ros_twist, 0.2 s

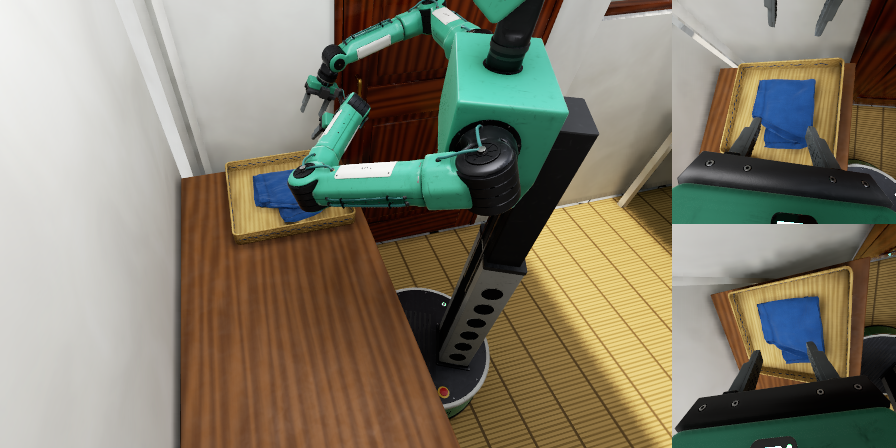R 574 -411 1121, 37 17 -91, -82 -39 -41, 63. L 498 -261 1117, 53 -29 -80, -83 -38 -41, 64. Base. Camera 255 849 1944, 12 -66 -75, -98 -18 1

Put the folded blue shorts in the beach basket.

finished: true
